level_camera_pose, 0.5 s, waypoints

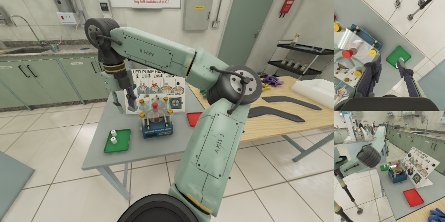R -166 281 361, 0 100 0, -66 0 -75, 42. Base. Camera 1311, 0 65 76, 100 0 0
R459570340500600500434500425042 B500500500

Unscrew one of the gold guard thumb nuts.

R461576358500600500404500528042
